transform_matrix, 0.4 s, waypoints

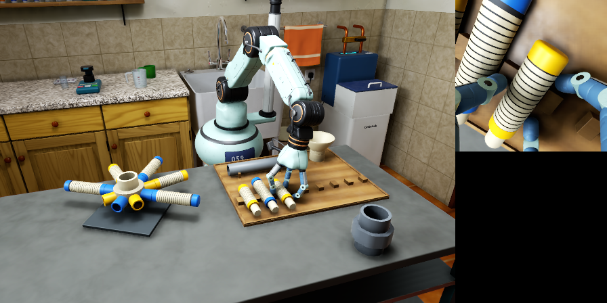R 587 -45 30, -2 -21 -98, 6 98 -21, 56, tips 0 -36 146, 31 18 146, -31 18 146. Base. Camera 1357 -486 594, -85 29 -44, 33 94 -2
matrix: -0.998 0.059 -0.016 0.587 0.061 0.976 -0.211 -0.045 0.003 -0.211 -0.977 0.030; gripper: 0.056; thumb: 0.000 -0.036 0.146; index: 0.031 0.018 0.146; middle: -0.031 0.018 0.146
base: 0.000 0.000 0.000

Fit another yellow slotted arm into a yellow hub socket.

matrix: -0.998 0.059 -0.018 0.586 0.062 0.966 -0.252 -0.046 0.003 -0.252 -0.968 0.028; gripper: 0.030; thumb: 0.000 -0.028 0.146; index: 0.020 0.012 0.146; middle: -0.021 0.012 0.146
